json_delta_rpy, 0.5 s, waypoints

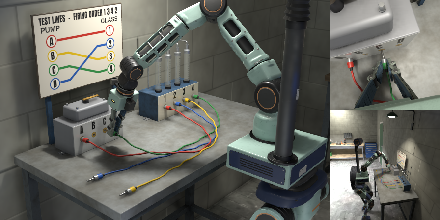R 576 220 936, 37 0 -93, -1 -100 -1, 17. Base. Camera -641 1307 1627, 62 -70 -35, -75 -66 0

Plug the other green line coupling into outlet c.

{"arm": {"position": {"x": 32.2, "y": -0.1, "z": 3.1}, "rotation": {"roll": 0.0, "pitch": -0.1, "yaw": 0.0}, "grip": 0.00}, "base": {"forward": -0.2, "left": 0.0, "turn_left": 0.0}}
